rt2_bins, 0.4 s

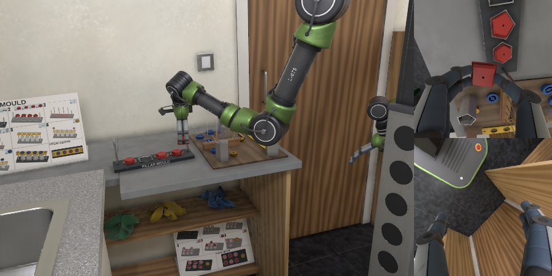R 180 -159 824, 26 16 -95, 72 62 30, 126, tips 0 -75 146, 12 74 147, -12 74 147. L 542 458 964, 5 0 -100, 94 -34 5, 34, tips 0 26 145, 12 -25 147, -12 -25 147. Base. Camera -605 881 1384, 86 -39 -33, -43 -90 -6

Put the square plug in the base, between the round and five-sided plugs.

0 128 128 128 128 128 128 0 128 128 128 128 128 128 128 128 128 161 189 106 126 134 151 216 128 128 128 128 128 128 128 128 128 128 128 128
